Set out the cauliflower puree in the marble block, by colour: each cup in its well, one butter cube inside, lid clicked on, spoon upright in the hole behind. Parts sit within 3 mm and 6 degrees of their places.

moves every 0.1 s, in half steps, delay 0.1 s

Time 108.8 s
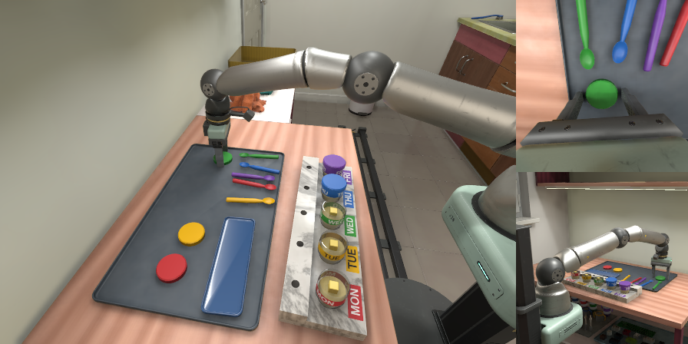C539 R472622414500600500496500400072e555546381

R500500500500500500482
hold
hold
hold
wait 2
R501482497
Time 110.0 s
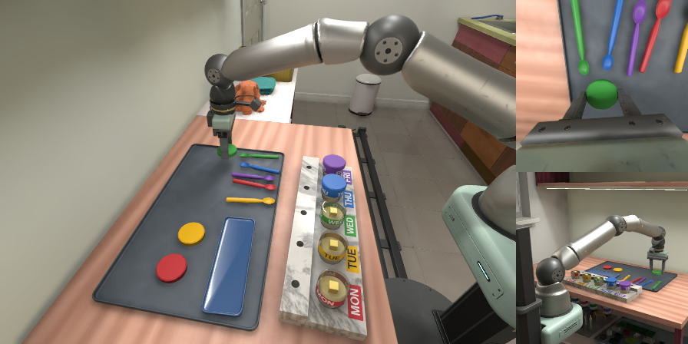C539 R478610408500600500496500400058e559531379

R574466430
R575474429
R576480426
R576482426
R576484426
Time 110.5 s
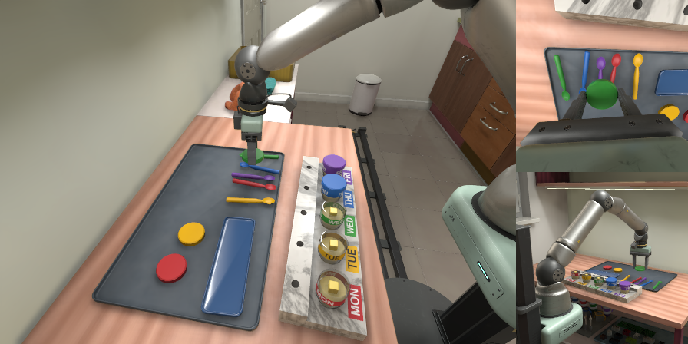C539 R501601387499600500496500400058e578498366

R576484426
R576484426
R576482426
R575484429
R575484429
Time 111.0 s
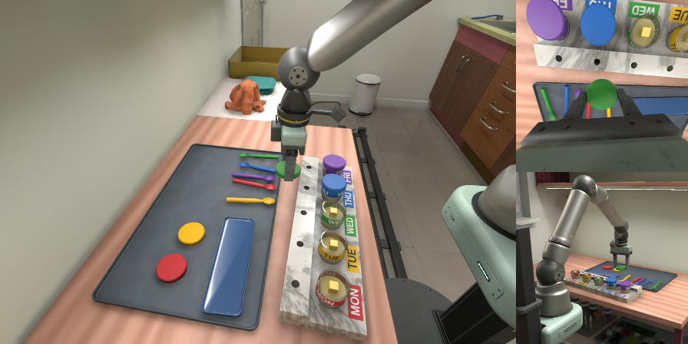C539 R520597368499600500496500400058e591486357

R575490427
R575496427
R562508438
R547520452
R528530472
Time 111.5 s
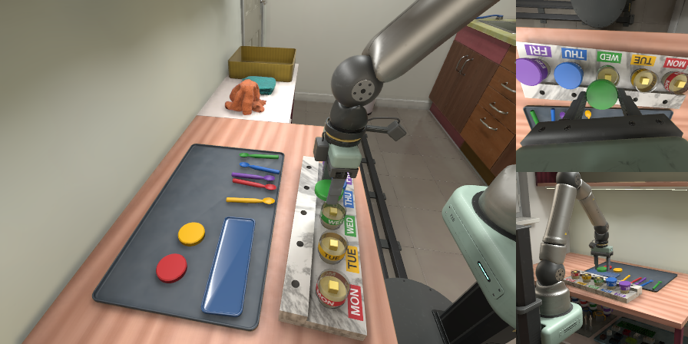C539 R539597350500600500496500400058e606478349

R512530489
R504520498
R500506500
hold
hold
hold
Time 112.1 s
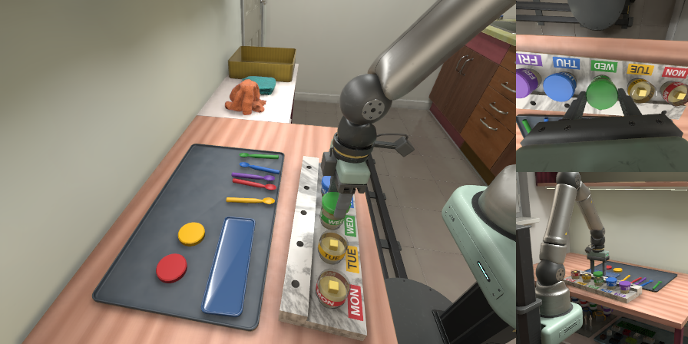C539 R542602347500600500496500400058e605478348

hold
R500506500
R500514500
R500518500
R500516500
R500512500
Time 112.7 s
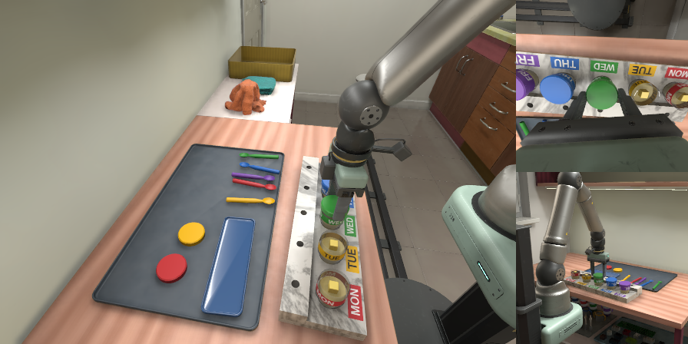C539 R542605347500600500496500400058e603479348

R500508500
hold
hold
R500502500500502500510
R500502500500502500509
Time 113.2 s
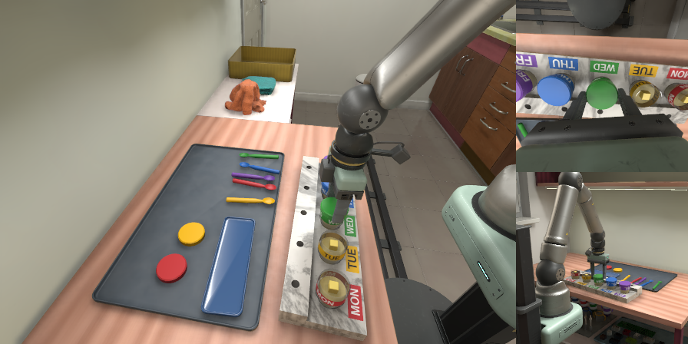C539 R542606347500600500496500400063e602480348

R500500500500500500500
hold
R500492500
R500480500
R500476500
R500482500
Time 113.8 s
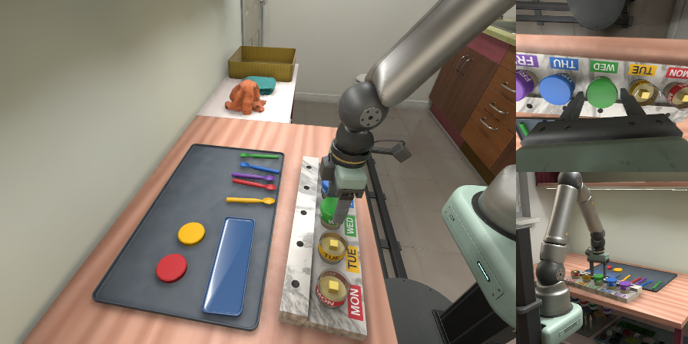C539 R542604347500600500495500400067e603479348

R500488500
hold
hold
R500500500500500500463
R500500500
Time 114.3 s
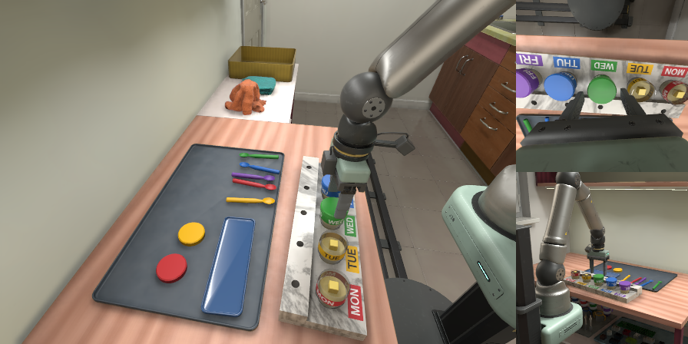C539 R542601347500600500495500400067e606478348

hold
hold
R500502500
R500510500
R500518500
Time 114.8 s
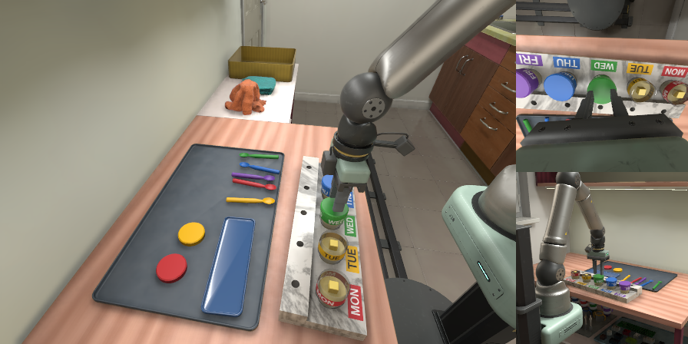C539 R542601347500600500495500400030e605478348

R500520500
R500518500
R500522500
R500526500
R500528500
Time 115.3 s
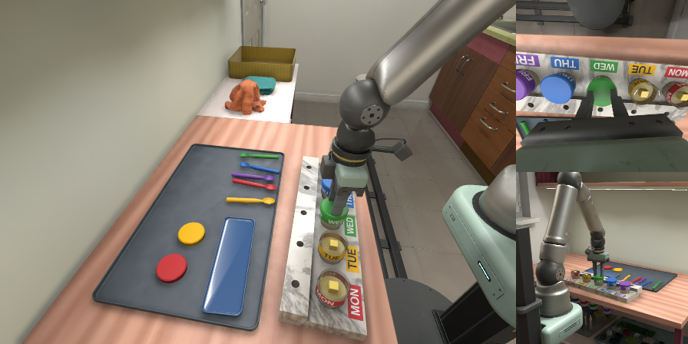C539 R542604347499600500495500400030e603479348

R500530500
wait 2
R500510500
R500488500
R490456498
R477430499
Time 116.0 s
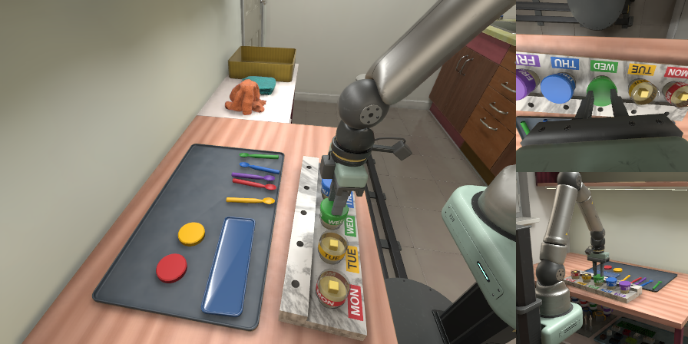C539 R541602347500600500495500400030e606478347

R451436497
R427454495500500500540
R407476495500500500540
R397494493500500500540
R390510492
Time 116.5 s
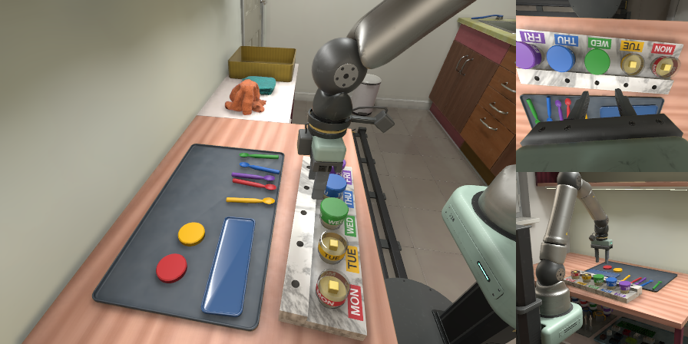C539 R526589346500600500495500400063e601480348

R392518492
R393524493
R393530493
R394534492
R397538493
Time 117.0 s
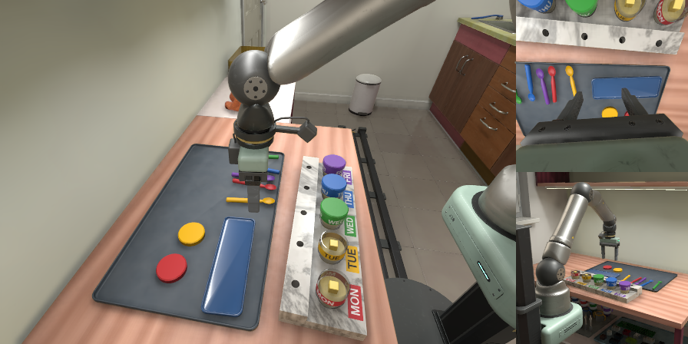C539 R493595344501600500495500400072e572500348

R397542493
R400546494
R411554495
R427560495
R455554496
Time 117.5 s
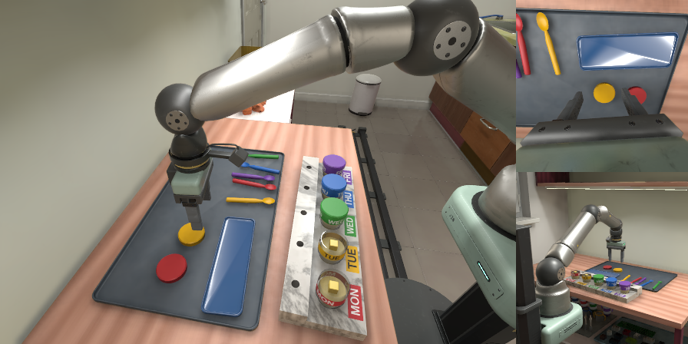C539 R468606342501600500495500400072e555523346

R481542499
R496520500
hold
R500500500
hold
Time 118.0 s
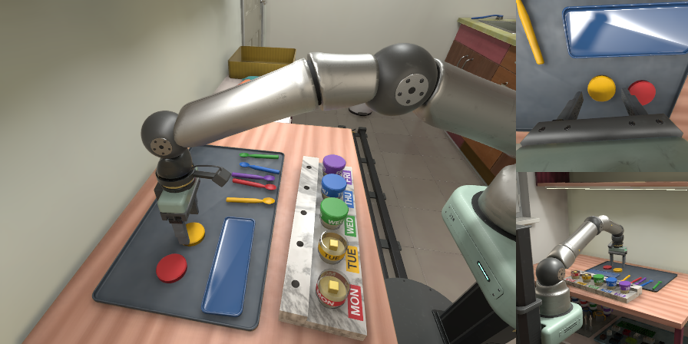C539 R462615342500600500495500400072e550534345

R500504500
R498514501
R498524501
R498528501
R500526500
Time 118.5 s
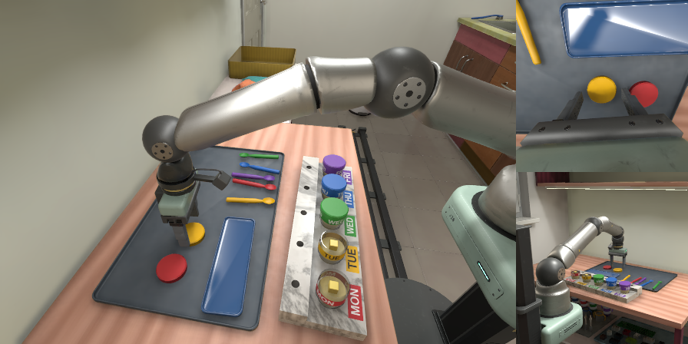C539 R462618342500600500495500400072e550536345

R500520500
R500510500
hold
hold
R500500500500500500482
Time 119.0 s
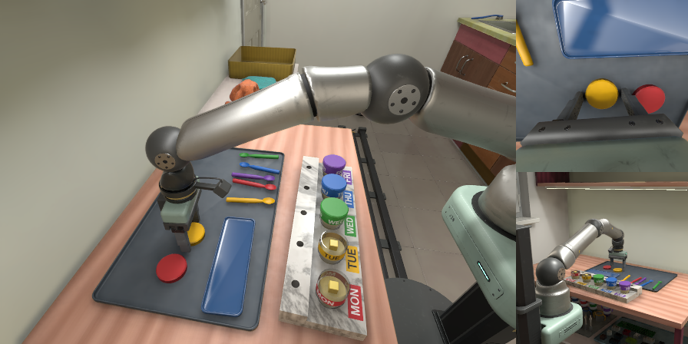C539 R462622342500600500495500400072e549538345

hold
hold
hold
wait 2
R502480499
R508458498
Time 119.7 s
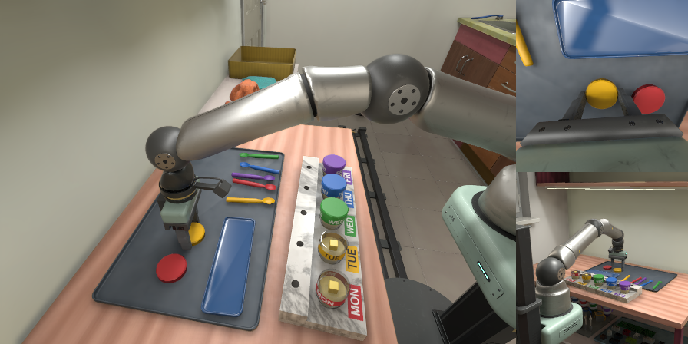C539 R462622342500600500495500400059e549538345

R533442494
R557438488
R581442482e558390503
R595454479e567394503
R602464478e571402497
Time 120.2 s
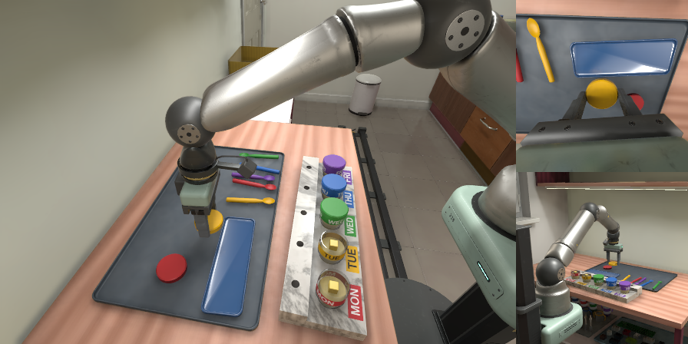C539 R477607339499600500495500400059e559517345

R603470477e571412494
R605474476e573424493
R605476476
R607478475
R608480477
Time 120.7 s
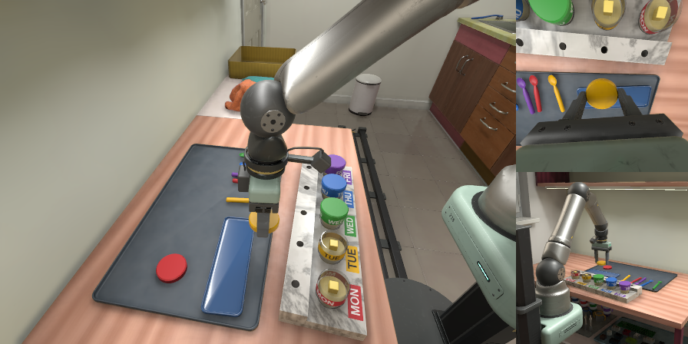C539 R506599332499600500495500400059e580493344

R606484478
R603490477
R589504480
R570516483
R542528489
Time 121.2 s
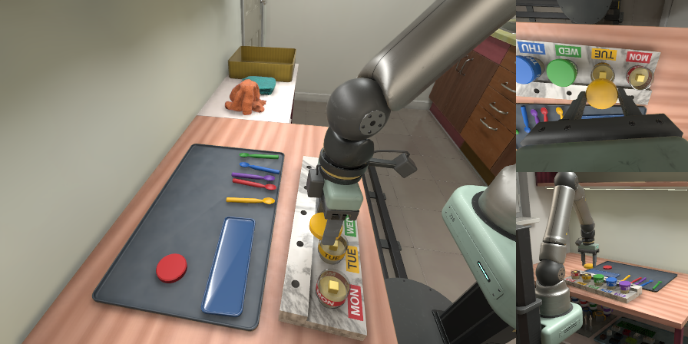C539 R533597327499600500495500400059e600481342

R518530495
R503520501
hold
R500500500
hold
R500502500
R498508501
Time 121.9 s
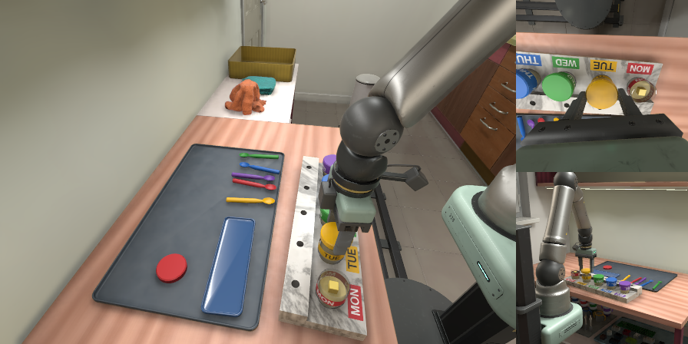C539 R537602326500600500495500400059e600480341

R497514499
R499516498
R500514500
R500512500
R500508500
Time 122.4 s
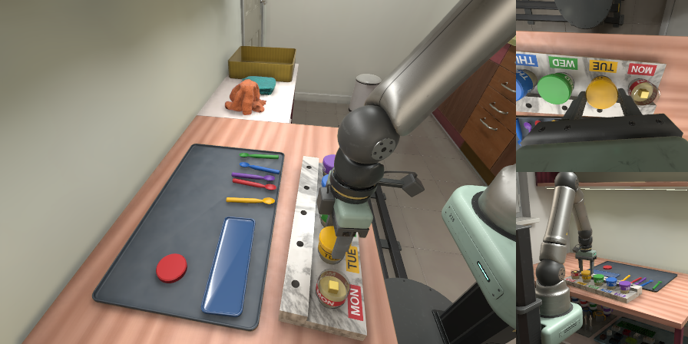C539 R536605326500600500495500400059e598482341

hold
hold
R500502500500500500510
R500502500500500500508
hold
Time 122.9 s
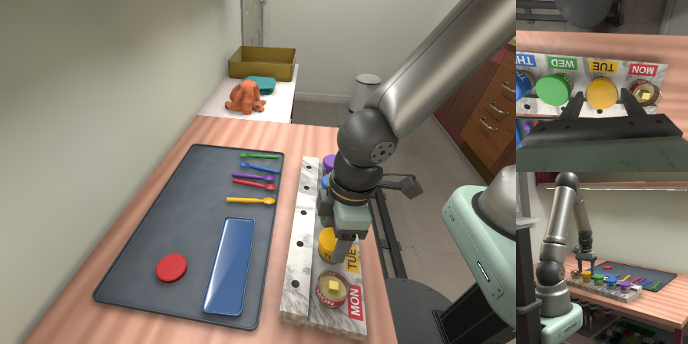C539 R536606326500600500495500400068e597482341

hold
R500498500
R500486500
R500476500
R502476499
R502484499
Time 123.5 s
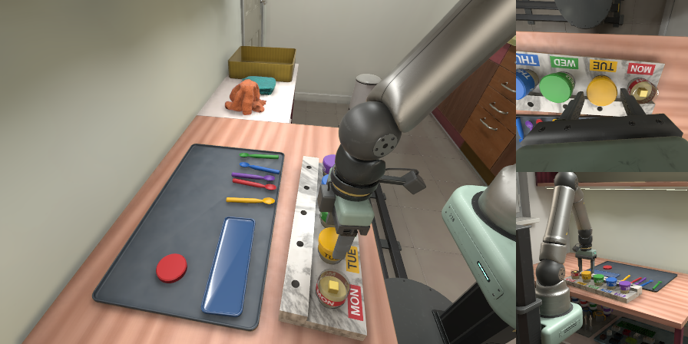C539 R537603326500600500495500400067e599481341

R500492500
hold
hold
R501500502500500500463
hold
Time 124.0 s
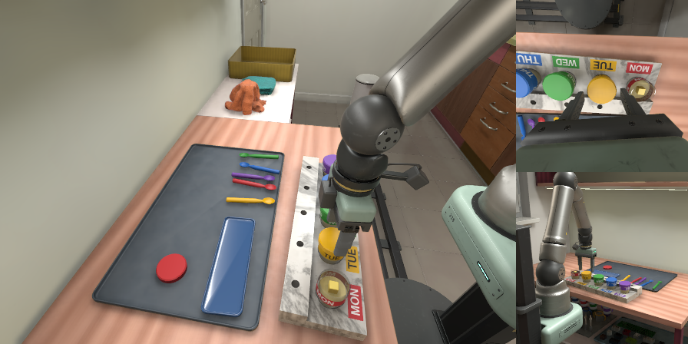C539 R537601326500600500495500400067e601480341

R500500500
hold
R502502499
R502510499
R500518500
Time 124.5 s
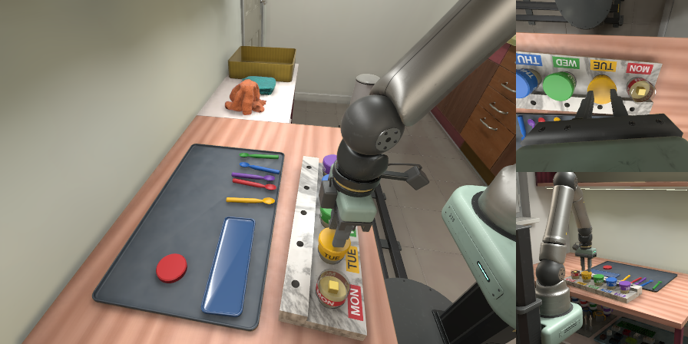C539 R537602326500600500495500400030e601480341

R498520501
R500518500
R500520500
R500526500
R500528500
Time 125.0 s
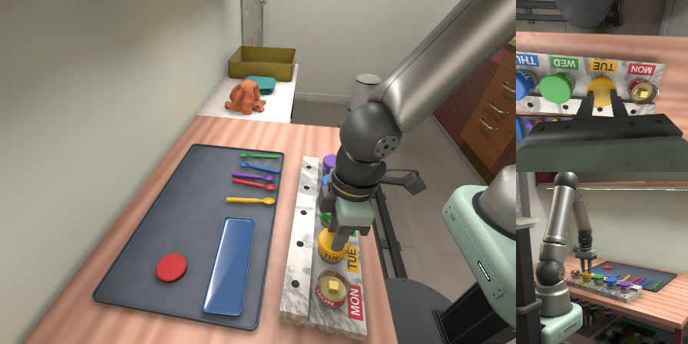C539 R537604326499600500495500400030e599481341

R500530500
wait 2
R500510500
R497488499
R490456498500498500500
R477430499501498502500
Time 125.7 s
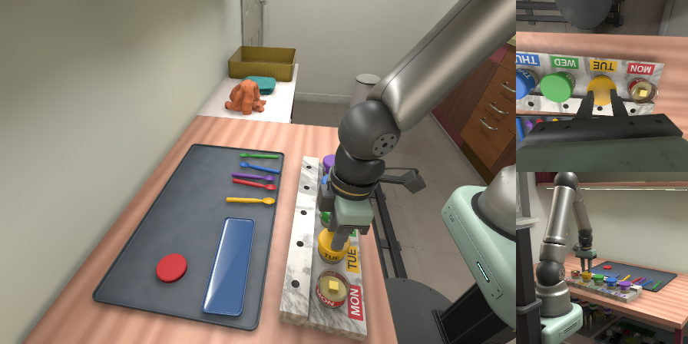C539 R536602326500600500495500400030e599481341

R451436497499496503500
R425454494500494504540
R407476495500494504540
R395494494500494504540
R388510493501494506500
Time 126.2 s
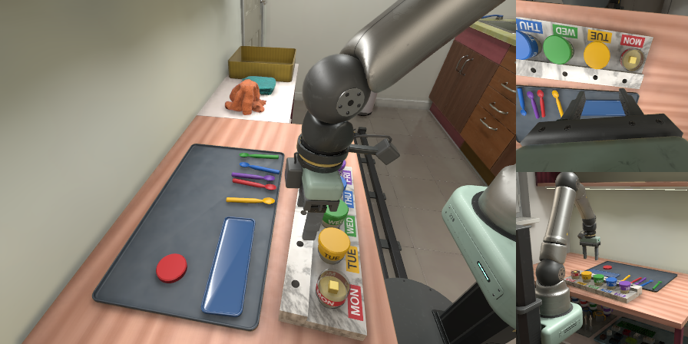C539 R518589324497600500500500400072e597482341

R390518492499494507500
R392524492499492507500
R391530494499492507500
R393534493499494507500
R393536493499494507500
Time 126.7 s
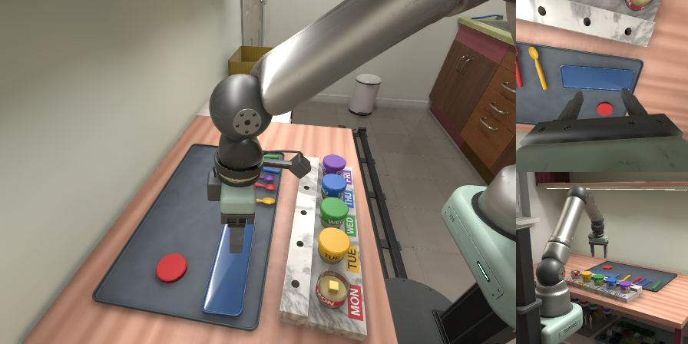C539 R487595323492600499507500400072e575497340

R394542492499492507500
R399546492499494507500
R409554494501496506500
R427560495500496504500
R455554496
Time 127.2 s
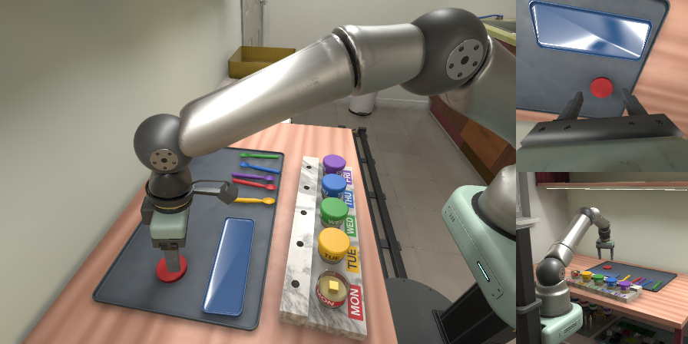C539 R459609321487599499512500401072e553529337

R481542499
R495522498
hold
hold
hold
R501512502
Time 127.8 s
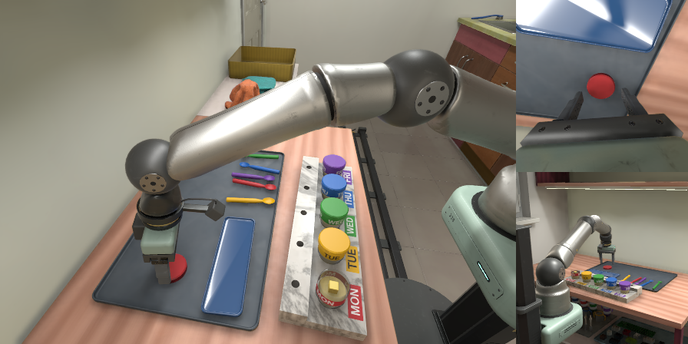C539 R456615320487599498513500401072e551534336

R502526504
R501530502
R500526500
R500518500
R500510500
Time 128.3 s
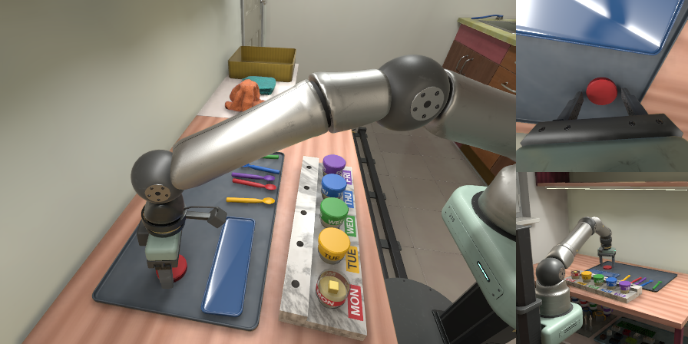C539 R456620321486599498513500401072e550536336

R500504500
hold
R500500500500500500483
hold
hold
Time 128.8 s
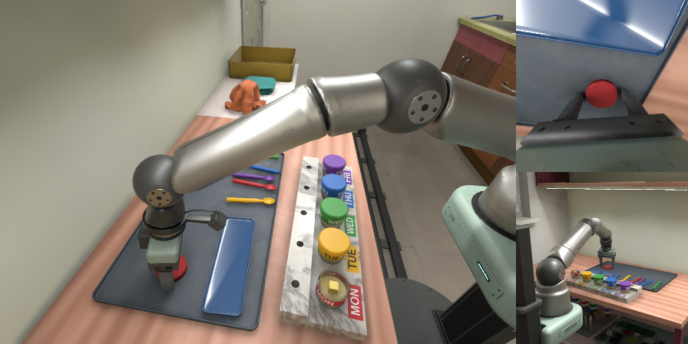C539 R456622321486599498513500401067e550537336

hold
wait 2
R502480499
R508460498
R533446494500498500500
R557442488500496500500
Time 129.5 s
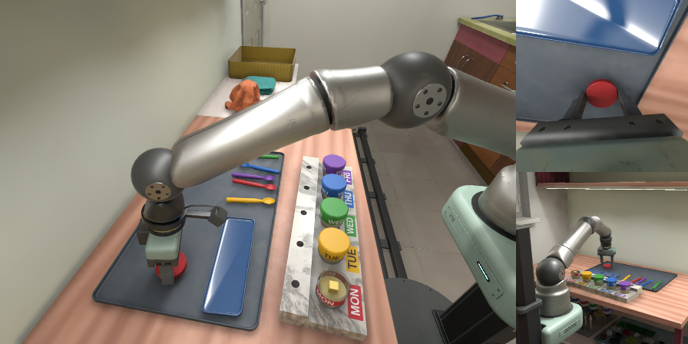C539 R458616320486599498513500401059e553529337

R579446483500494500500
R595458479500492500500
R603468477500492500500
R606474478501492497500
R606482478501492497500
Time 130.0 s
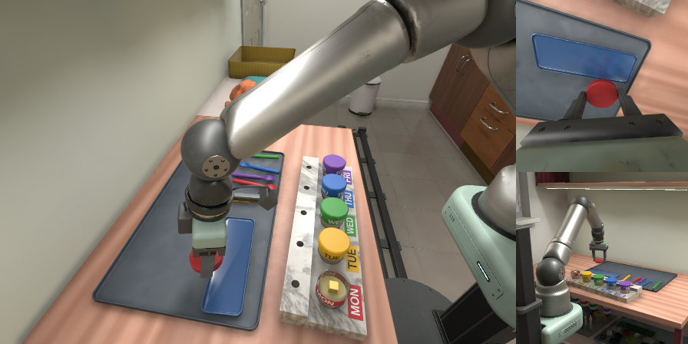C539 R480604316485599497518500402059e567506337

R608484477499492498500
R607484475499492498500
R605484476501492497500
R605486476501492497500
R604488479500494500500
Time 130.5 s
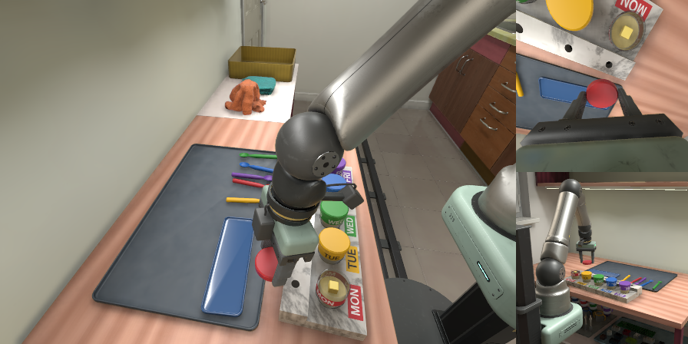C539 R509600310486599497526500403059e586489336

R592494481500496500500
R575504483501496497500
R545516490
R520522496
R505516497
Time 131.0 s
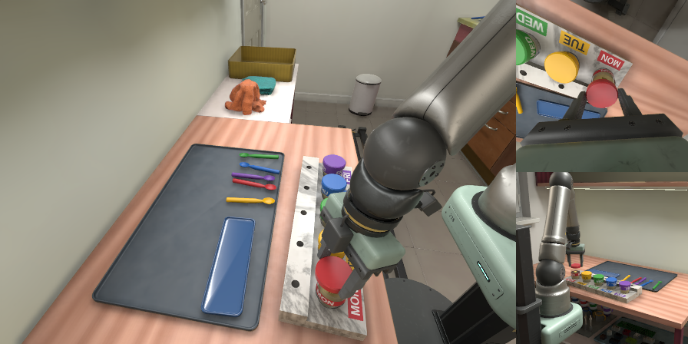C539 R531599305487599496530501405059e600481335

hold
hold
hold
hold
R500508500
R498514501
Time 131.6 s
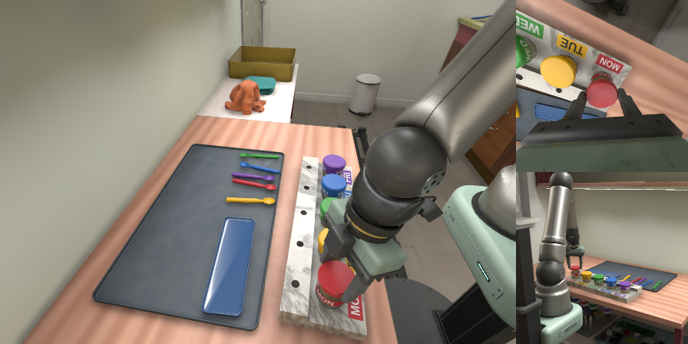C539 R532602305487599496530500405059e599481335

R498516501
R500516500
R500512500
R500506500
R500502500
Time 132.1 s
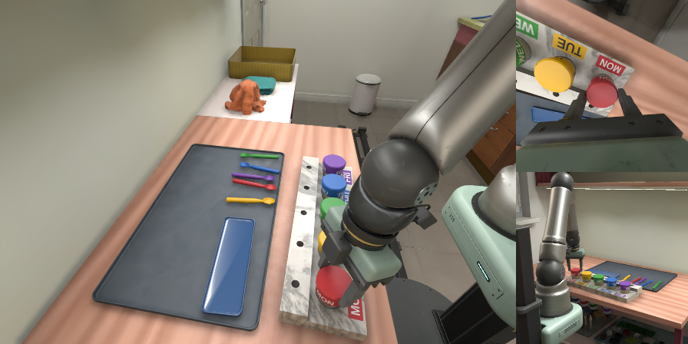C539 R532606305487599496530500405059e597483334

hold
hold
R500502500500500500510
R500502500500500500508
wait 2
R500492500501500497500
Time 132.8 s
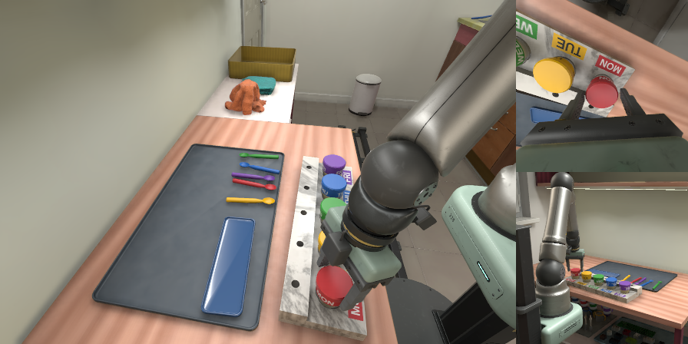C539 R532606305487599496530500405067e596483334

R500482500503500489500
R501478502505500484500
R501482502505500484500e486506507
R502488499504500486500
hold
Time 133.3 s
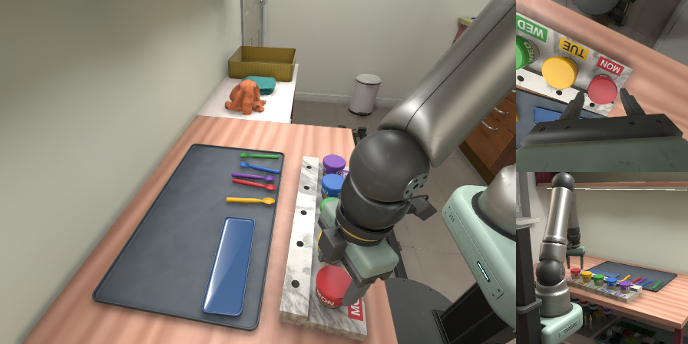C539 R532602305497600499530500405067e595483335

hold
hold
R500500500500500500463
hold
hold
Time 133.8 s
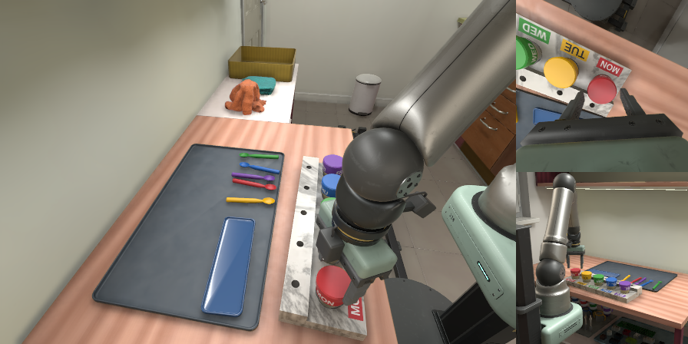C539 R532601305500600500530500405065e594484335

hold
R500504500
R500514500
R500520500
R500520500
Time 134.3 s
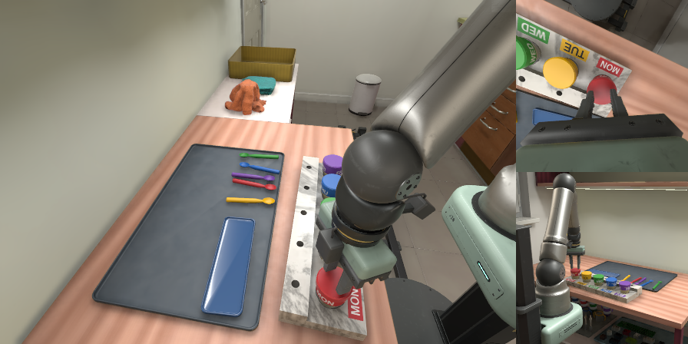C539 R532602305500600500530500405030e593484335

R500518500
R500524500
R500528500
R500528500
R500530500
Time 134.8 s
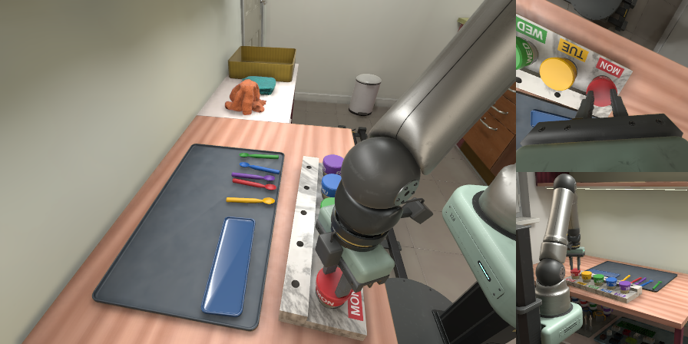C539 R532604305499600500530500405030e592485335

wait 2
R500512500
R499494503
R498470505
R495450512499502503500
R485458531499506507500
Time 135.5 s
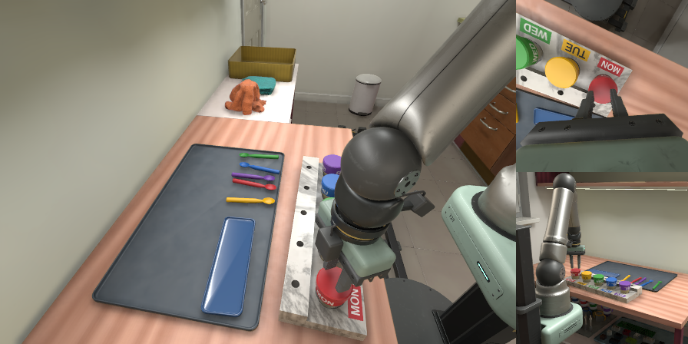C539 R532600305500600500530500405030e594484335

R475474556500510509493
R466490577500516513500
R460500591499520519500
R458508597500520521500
R458512597500520522500
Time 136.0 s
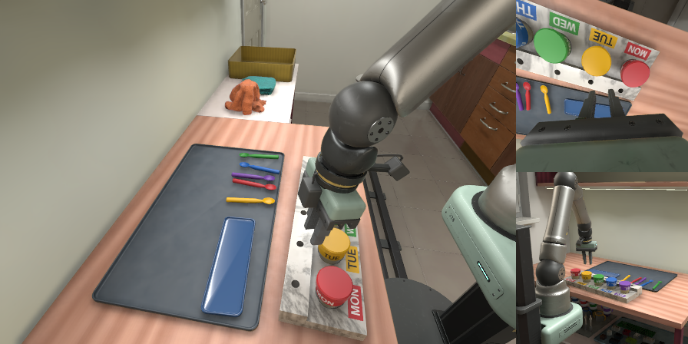C539 R523595325487599500516502401023e599481341

R457516595500522522500
R457514595500522521500
R457514595501522520500
R458516597501522520500
R458516597500520521500
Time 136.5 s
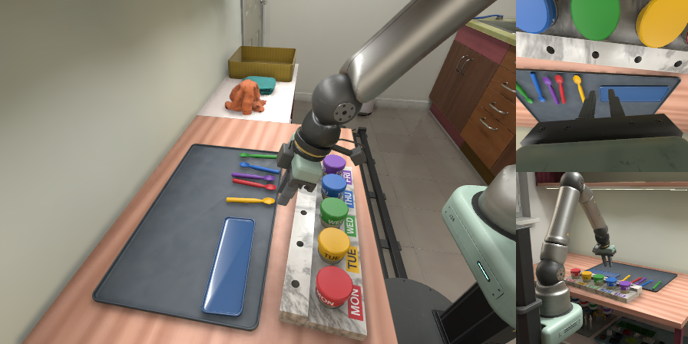C539 R510600354467594506493504400023e596483348

R458516597500520522500
R459520594500522522500
R459526589501520520500
R465536579500514513500
R474542561500510509500
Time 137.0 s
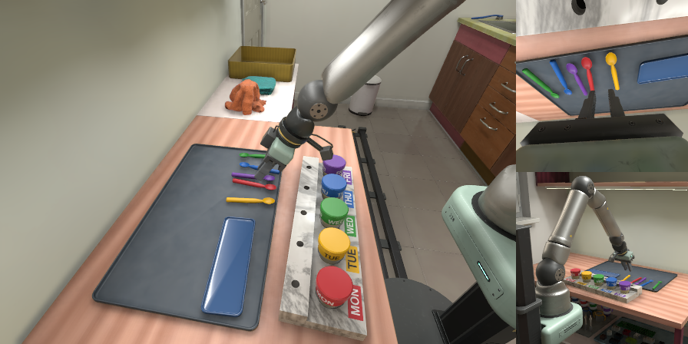C539 R500605377453587513476501403023e589487355

R485540535
R495532512
R499518503501500502500
hold
hold
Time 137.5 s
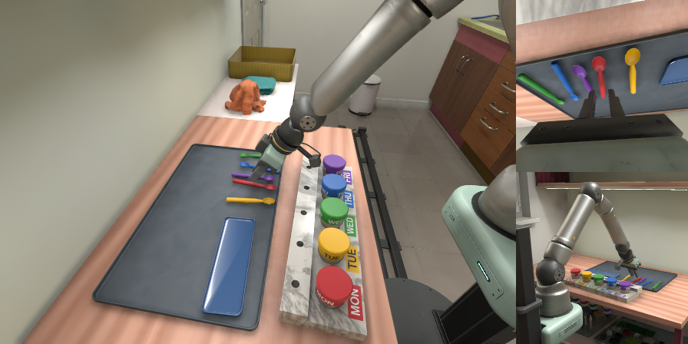C539 R497614384450586515472500404023e582493360

R500500500
R500502500
R500514500
R499526498
R501530497
R502526499
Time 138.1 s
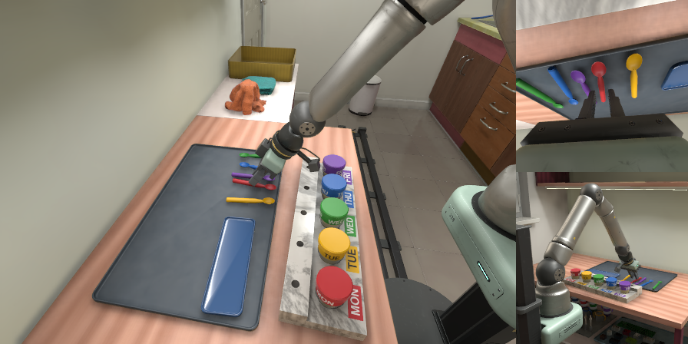C539 R497618383450586515472500404023e579496360

R500518500
R500510500
R500504500
hold
R500500500500500500486
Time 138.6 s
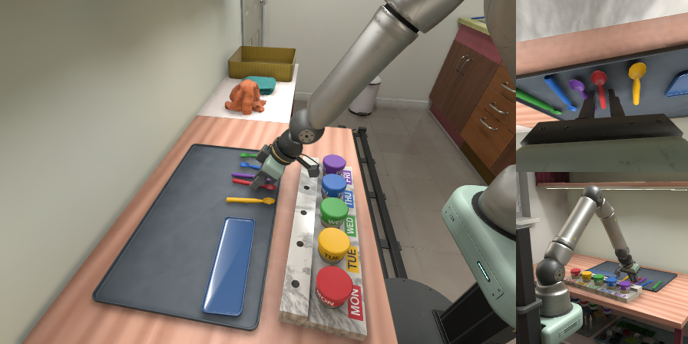C539 R497621384450586515472500404023e577497360

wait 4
R500500500500500500497
hold
hold
R499480498
R503460492499500498500
